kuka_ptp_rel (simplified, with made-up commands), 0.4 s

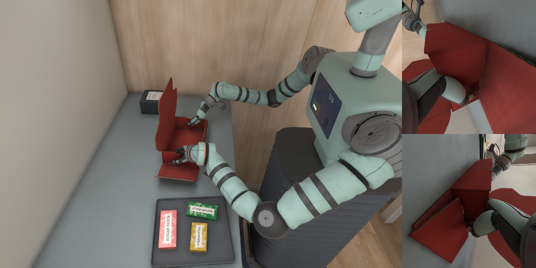R joints 15 29 -5 103 72 -67 -60, 522 -233 29, 66 -8 -75, 21 98 7, 0, tips 10 45 97, 18 49 105, 3 55 106. L joints 48 26 -53 86 43 -46 -32, 570 5 22, 76 6 -65, -1 100 8, 0, tips 15 -35 101, 17 -45 103, 3 -46 102. Torso joints 290. Base. Camera 440 638 720, 3 -75 -66, -100 -6 2

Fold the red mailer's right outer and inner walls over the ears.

R: PTP_REL {A1 1.49, A2 1.71, A3 -0.27, A4 1.90, A5 1.57, A6 -2.98, A7 3.99}
R: GRIP(5.1)
R: SET_thumb({thumb_x 0.2, thumb_y -10.0, thumb_z 2.5})
R: SET_index({index_x 1.0, index_y 7.0, index_z 0.6})
R: SET_middle({middle_x 0.0, middle_y 6.1, middle_z -0.2})
L: PTP_REL {A1 -0.13, A2 0.06, A3 0.04, A4 0.12, A5 -0.06, A6 0.03, A7 -0.01}
